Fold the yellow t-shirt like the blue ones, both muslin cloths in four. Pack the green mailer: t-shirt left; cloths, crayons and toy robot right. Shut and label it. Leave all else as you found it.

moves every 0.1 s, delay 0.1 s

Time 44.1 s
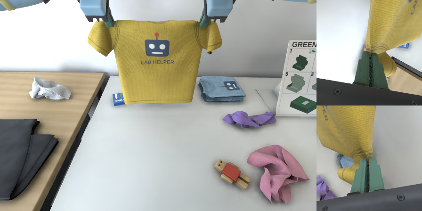C543 R534534374501577564500436577003e587506284 L466534375500577564499564423003e412512288 E500543

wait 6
L499501500
R500504498 L499504498
R501508496 L499508496
R501512494 L500512494
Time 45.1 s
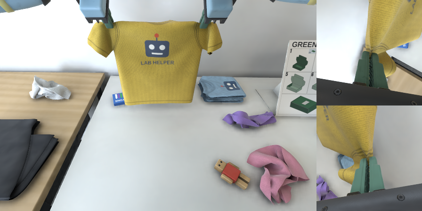C543 R534535374501577564500436577003e587506284 L466535374500577564499564423003e411513288 E500543

R501515492500500501500 L500515492
R501518489e512501496 L499518489
R501519487 L499519487
R500518485 L500519485
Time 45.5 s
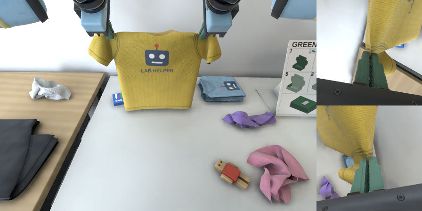C543 R534542370500577564501436577003e591508283 L466542370500577564499564423003e407515287 E500543

R500520484 L500519484
R501519483 L500519483500499500500
R500519482 L500519483e490503496
R500519482 L500519482
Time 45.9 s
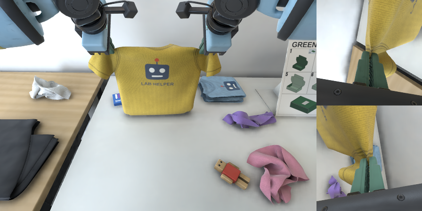C543 R534551362500576565501435576003e598510281 L466551362500576564500564424003e401518286 E500543

R500519482 L500518482
R501518482499499500500 L500518482
R500519482 L500518482499500500500
R500518482499500500500e506501497 L500518482
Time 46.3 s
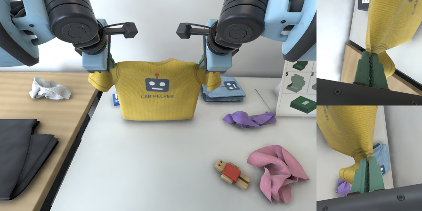C543 R535558355500577564500436577003e601512280 L466558355500577564500564423003e397520284 E500543

R500518481 L500519482498500500500
R500517481498500500500 L500518482
R501519481 L500517482499500500500
R501518482498500500500 L500518482499500500500
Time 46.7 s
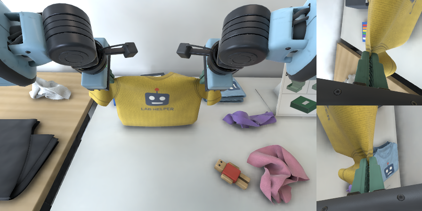C543 R534566347500578563500437578003e604513279 L466566347500578563500563422003e394523284 E500543

R500518481 L500518481498500500500e495504498
R500518481499500500500 L500518481e495504498
R500517481498500500500 L500517481499500500500e496503498
R500517481 L500517481499500500500e497506499
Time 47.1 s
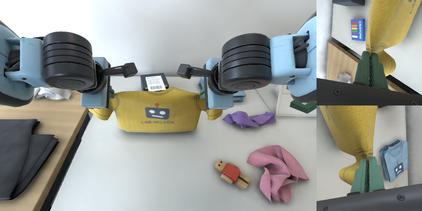C543 R534575338500579561501439579003e606516279 L466575338500579561500561421003e391526282 E500543

R500517481 L500517481498500500500e496506499
R500518481498500500500 L500518481
R500518481 L500518482499500500500
R500518481498500500500 L501518481498500500500
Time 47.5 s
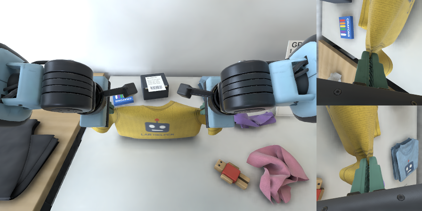C543 R534582331500581559501441581003e607518279 L466582331500580560500560420003e390528282 E500543

R500517481497500500500 L500517481497500500500
R501518480497500499500e499505502 L500517481497500500500
R501517481497500499500e499504502 L500518481497500500500
R500517481497500500500e500505502 L500518481497500500500
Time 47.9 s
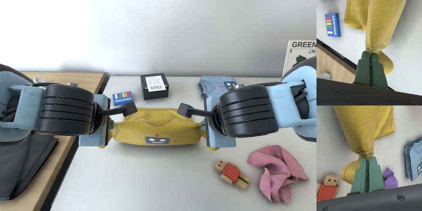C543 R534589322500583556500444583003e608521280 L466589323500583556500556417003e389532282 E500543

R500517480496500500500e501505502 L500517481497500500500
R500518480496500500500 L500518480496500501500
R500518481497500500500 L500518480496500500500
R500518481497500500500 L501517481497500500500
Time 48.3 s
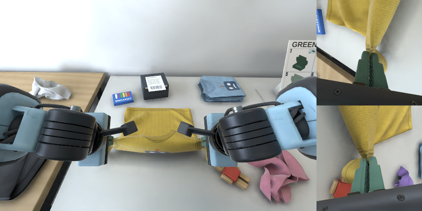C543 R534598313500586552500448586003e607525281 L466598313500586552500552414003e389537283 E500543

R500517480497500500500 L500518481497500500500
R501517480497500500500 L500518481497500500500e503507502
R501518481496500500500 L500518481497500500500
R500518481496500500500 L501517481496500500500
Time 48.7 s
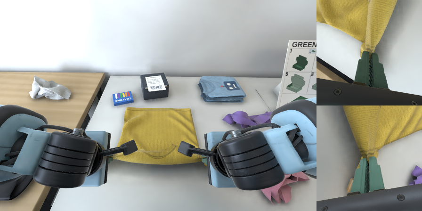C543 R534605305500587549500451587003e607529282 L466605306500587549500549413003e390540284 E500543

R500518481496500500500 L500518481495500500500
R500518480495500500500e494507504 L500518481495500500500
R500517481495500500500e494506504 L500518481495500500500
R500515484495500500500e496509503 L500515484496500500500
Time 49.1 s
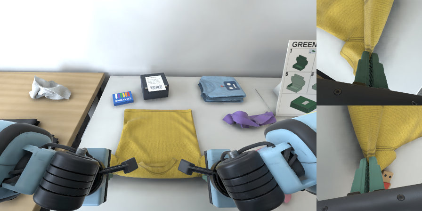C543 R534613296500591542500458591003e605533285 L466613297500591542500542409003e391545284 E500543

R500513486496500500500e497512502 L500513486496500500500
R500510489497500500500 L500510489497500500500
R500507492498500500500 L500508492498500500500
R501505495
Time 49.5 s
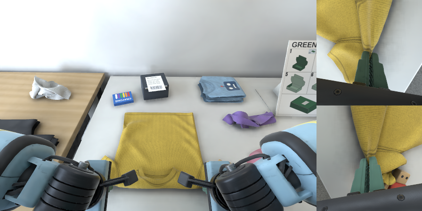C543 R534618291500593538501462593003e604538285 L466619292500593538500538407003e391549285 E500543

hold
R500500500 L500500500
L500500500
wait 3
R500500499500500499517 L500500499500500500517
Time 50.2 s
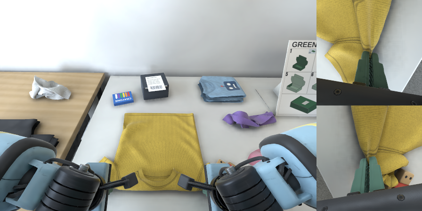C543 R534618291500593538500462593003e604538285 L466619291500593538500538407003e391549285 E500543

R500500499499500499537 L500499497499500500537
R500499498 L500499497
R500497498498500500500 L500498498498500500500
R500496498497500500500 L500496499497500500500
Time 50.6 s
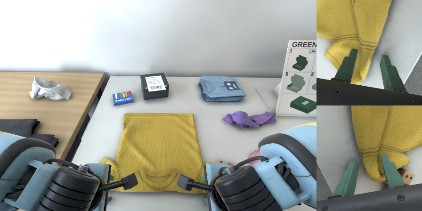C543 R534618290501593537500463593040e604538286 L466618290500593537500537407040e391549285 E500543

R500493500497500500500 L500492500497500500500
R500487501495500500500 L500486500495500500500
R500480501492500500500 L500480500492500500500
R500473501490500500500 L499473501490500501500
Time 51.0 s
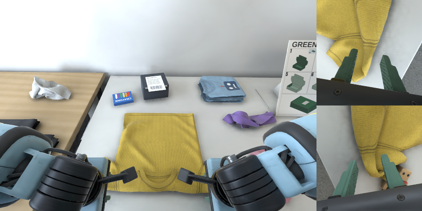C543 R534612290500596528500472596040e606533284 L466612290500596529500529404040e390544284 E500543

R500469502490501500500 L500469502489500500500e495476496
R499470502491500500500 L500471502491500500500e498478497
R499476501492500500500e503485494 L500477500493500500500
R500487499 L500487499495500500500
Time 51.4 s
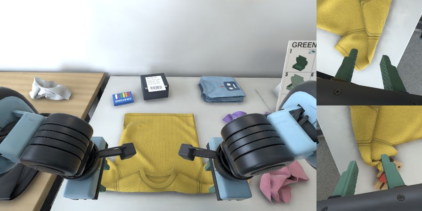C543 R534601290500599516500484599040e608526281 L466601291500599516500516401040e389536283 E500543

R500495500499500500500
L500501500
hold
hold
hold
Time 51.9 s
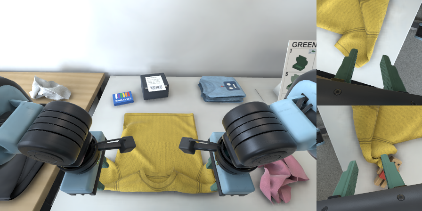C543 R534599290500599514501486599040e609524280 L466599291500599513500513401040e389535282 E500543

R496503502499500500507 L504503502499500500507
R492506504498500500521 L509506504498500500521
R488509505496500500500 L514509505497501500500
R486512506496500500520 L517512505496501500517
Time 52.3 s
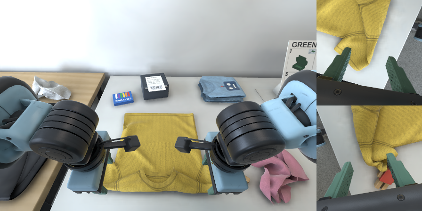C543 R532601291500599511501489599062e607525282 L468601292500599511500511401061e391536284 E500543

R485515505495500500500 L517515505494500500500
R486518504494500500515 L517518505494500500515
R487520504495500500500 L515519504495500500500
R489520503496500500500 L512520503496500499500
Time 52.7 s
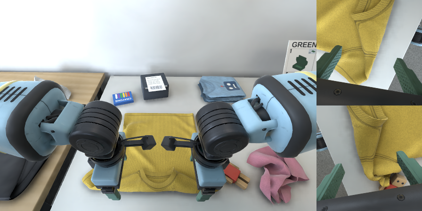C543 R525609294501600502501498600090e598531288 L476609294499600502499502400090e400542290 E500543

R491520502e487511507 L509520502
R493519501e491509505 L506520501
R496516500e495508503 L504517501
R497512501 L503512501500500500500
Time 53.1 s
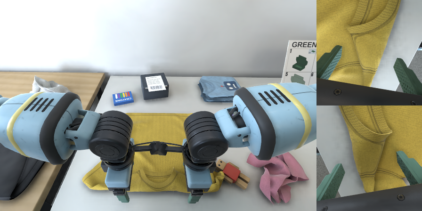C543 R522618295500600500501500600090e594537290 L480618295500600501499501400090e403547291 E500543

R499508500 L501508499
hold
hold
hold
R500500500
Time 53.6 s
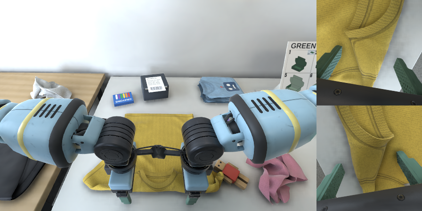C543 R521620295500600500501500600090e594538291 L480620295500600500499500400090e404549291 E500543

hold
R500501500 L500501500
hold
R500501500 L500501500
hold
R500501500
hold
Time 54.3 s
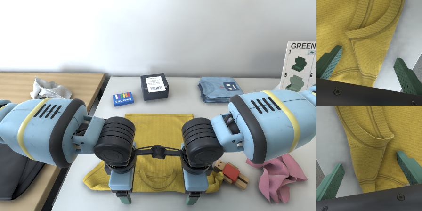C543 R521621295500600500501500600090e594538291 L480620295500600500499500400090e404549291 E500543

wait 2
L500501500
hold
R499501499 L500502500
hold
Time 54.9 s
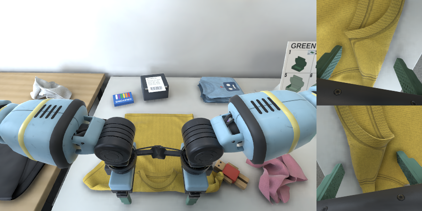C543 R521621295500600501501499600090e593538291 L480621295500600500499500400090e404549291 E500543

R500501499499500500500 L500502500
R500501500 L500501500500499500500
L500501500
R500501500
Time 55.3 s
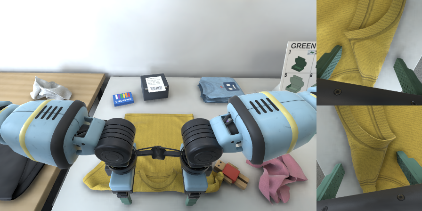C543 R521621295500600500501500600090e593539291 L480621295500600500500500400090e404549291 E500543

hold
R500500500
hold
R500500499 L500500499
R500500497 L500500497
R500500495 L500500494
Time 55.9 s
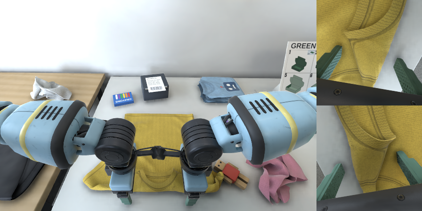C543 R521621294500600500501500600090e593539291 L480621295500600500500500400090e404549291 E500543

R500500493 L500500493
R500500491500500501500 L500500492
R500500490 L500500490
R500500490 L500500489
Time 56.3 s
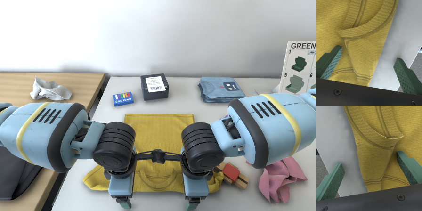C543 R521621291500600500501500600090e594539291 L480621292500600500500500400090e404550291 E500543

R500500490 L500500489
R500500490 L500500490
R500500491 L501500491
R500500493 L501500493
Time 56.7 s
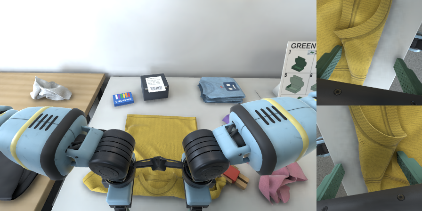C543 R521621287499600500501500600090e594539291 L480621287500600500500500400090e404550291 E500543

R500500494 L500500495
R500500496 L500500496
hold
hold
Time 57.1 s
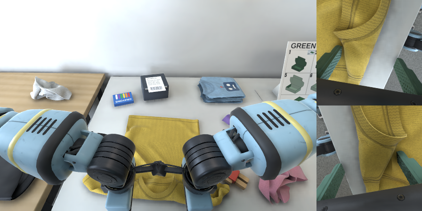C543 R521621285499600500501500600090e594540291 L480621285500600500500500400090e404551291 E500543

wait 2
R501497500 L500499500500501500500
R501495500
L500499499
R500498500 L499500499499500500500
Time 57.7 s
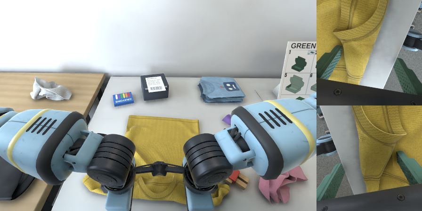C543 R521620285499600500501500600090e594539291 L480621285500600500499500400090e404551291 E500543

R500499498 L499500498
R500499496 L500500497
R500500494 L501499495
R500500492e496496501 L501499494
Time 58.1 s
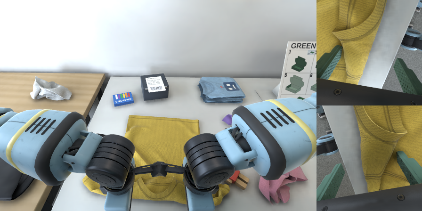C543 R521620283500600500501500600090e594539291 L480621283500600499499499400090e404551291 E500543

R499500489500500499500e495497502 L500500492e502498501
R499500487e497500502 L500500491
R500500487e497501501 L501500492
R500501488e497502501 L501501492
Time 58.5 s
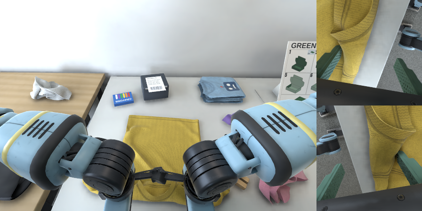C543 R521619279500600500501500600090e593538291 L480621281500600500499500400090e405550292 E500543

R499500490e497502501 L501500493
R499500492e497501501 L501500495
R500500495e499498501 L500500497
Re500500500
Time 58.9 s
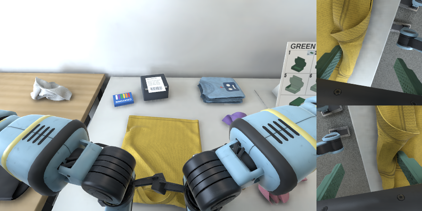C543 R521620275500600500501500600090e591539292 L480621278500600499499499400090e406551292 E500543

hold
R500500500
hold
hold
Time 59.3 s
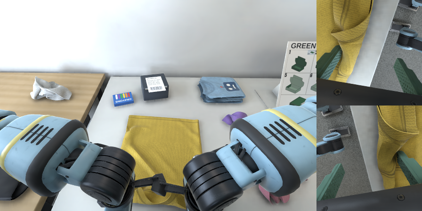C543 R521620274500600500501500600090e591539292 L480621277500600499499499400090e405551292 E500543

R500500498 L500500498
R500500496499500500495 L500500495499500500495
R500500493498500500500 L501499493
R499500492498500500492 L501499492499500500492
R499500490498500500500 L500499490498500500500
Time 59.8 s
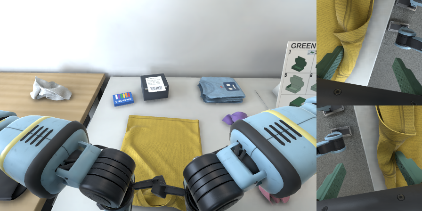C543 R521620272500600498501502600082e591539292 L480621275500600498499498400081e406551292 E500543

R499500489497500500495 L500500489497500500495
R499500488497500501500 L500500488497499500500
R500500488497500501495 L501499488498499500495
R500500488497500500500 L501499488497500500500
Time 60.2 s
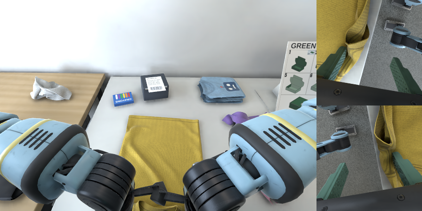C543 R520620268500600495501505600077e591540292 L480621271500600495500495400076e406552292 E500543

R499500488497500500495 L500499488497500500495
R499500487497500500500 L500500487497500500500
R499500487496500500494e496500501 L501500487496500500495
R500500488496500500500 L501499488496500500500
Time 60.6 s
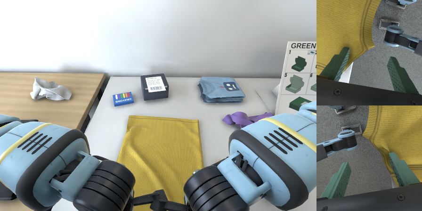C543 R520620263499600491501509600067e590542292 L481620265500600491500491400066e407553292 E500543

R500500489496500500496 L501499488496500500496
R500500489497500500500 L501500489496500500500
R499500491497500500500 L501500491497500500500
R499500493 L500499493498500500500
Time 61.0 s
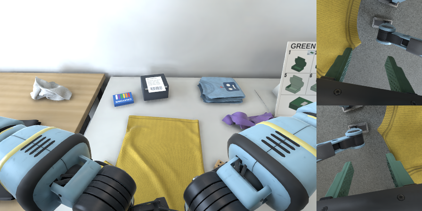C543 R520620258499599485501515599057e589543293 L481620260500599485500485401057e408555292 E500543

R500500495498500500500 L500499495
R500500497 L500500497499500500500
L500500499499500500497
hold
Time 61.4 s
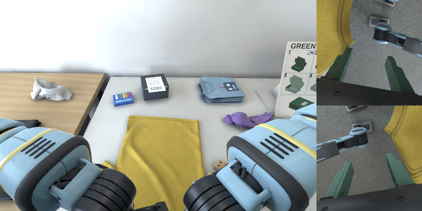C543 R519620255499598482501518598057e589544293 L481620258500599483500483401057e408555292 E500543

R500500500
hold
hold
R501493501501501500500 L499493501501499500500
R503485502501502499495 L497485502502498500497
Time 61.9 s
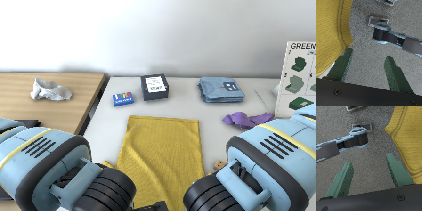C543 R519620255499598482501518598057e589543293 L481620258500598483500483402054e408555292 E500543

R504479502502504499500 L494479502502496501500
R505476504502505499493 L492476503502495501495
R507476506502507499500 L490476505502493501500e487478497
R509476508503510498500 L488478507502492501500
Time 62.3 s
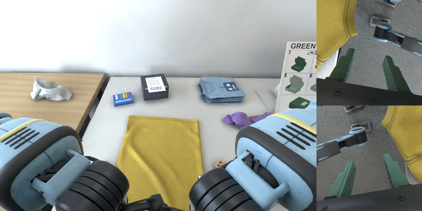C543 R521612256500599485506515599049e591538292 L479612259500599486505486401049e405550292 E500543

R511478511503512498500 L487481509502490501500
R512479514503513499497e520480487 L485483510503488501497
R514481516502513499500 L484485511503488501500
R516482518502514499500 L483486513503488501500
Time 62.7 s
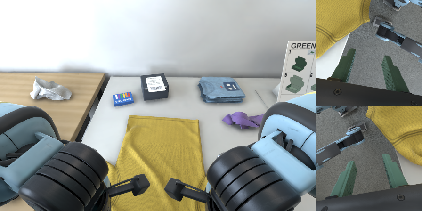C543 R526600262499599490526510596046e602527285 L472602263501600490522490403046e395540287 E500543

R517483521503514499500 L482488514502488501500
R518484524503514499497 L481488515502488501497
R520486527503514498500 L480490517503488501500
R521488528503514498500 L479491518503488501500
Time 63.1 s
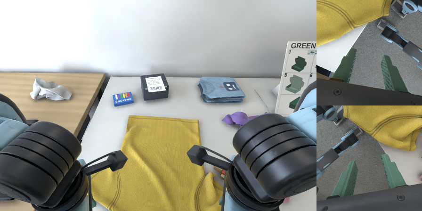C543 R534593271498600494546506589043e613524277 L464596270502600494540494409043e385537280 E500543

R522489531503513499500 L478493519503488501500
R523492532502513499500e520498482 L478494520502488501497
R522495530502512499500 L480496519502490501500
R519496527502510499497 L481498516502491501500
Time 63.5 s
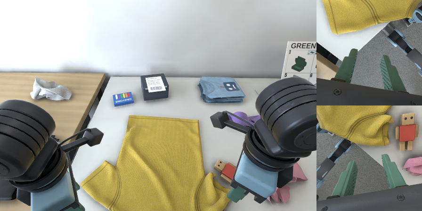C543 R543589283499600497561503579043e620524271 L456593277501600497554497416040e378537274 E500543

R516498522502508499500 L484499513502493501500
R512499516502506499500 L489499510501495501500
R507500509 L494500506501497501500
hold
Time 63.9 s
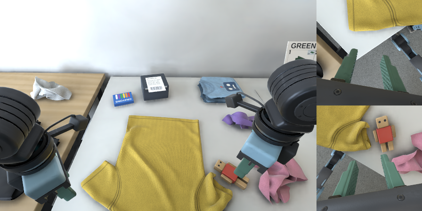C543 R551588293500600500571500571040e624525267 L449593284500600500563500423040e373537268 E500543

hold
hold
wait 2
E500508
E500528
